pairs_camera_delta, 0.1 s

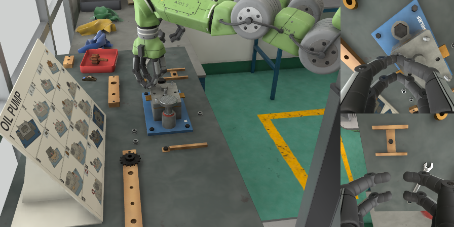R -11 -272 1339, 1 84 54, -99 9 -11, 18, tips 18 -17 131, 18 17 130, -18 17 130, -18 -17 130. L -62 -97 1103, 1 84 54, 88 25 -40, 0, tips 18 6 146, 18 -7 147, -18 -6 146, -18 5 146. Base. Camera 606, -2 -84 -54

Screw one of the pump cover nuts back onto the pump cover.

R: position x=+0 y=+0 z=+0 grip=+1 thumb thumb_x=+0 thumb_y=+0 thumb_z=+0 index index_x=+0 index_y=-1 index_z=+0 middle middle_x=+0 middle_y=+0 middle_z=+0 ring ring_x=+0 ring_y=+0 ring_z=+0 | L: position x=-6 y=-2 z=+6 rotation rx=+0.4 ry=+24.4 rz=+15.6 thumb thumb_x=+0 thumb_y=-23 thumb_z=-13 index index_x=+0 index_y=+32 index_z=-20 middle middle_x=+0 middle_y=+30 middle_z=-19 ring ring_x=+0 ring_y=-30 ring_z=-20 | base forward=+0 left=+0 turn_left=+0.0
